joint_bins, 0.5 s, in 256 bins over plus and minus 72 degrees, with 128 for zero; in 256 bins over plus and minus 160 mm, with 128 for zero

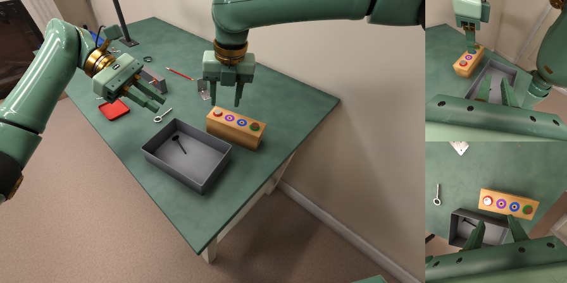R joints 124 24 -115 86 136 -89 96, 573 -127 150, 4 2 -100, -25 -97 -3, 50. L joints 79 14 -41 59 153 -130 -28, 559 42 179, -43 -74 -53, -87 50 0, 22. Torso joints 236. Camera 187 -15 464, 63 -13 -77, -20 -98 0

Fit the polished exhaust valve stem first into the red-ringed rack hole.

135 133 128 140 131 126 134 115 128 128 128 128 128 128 128 51 128
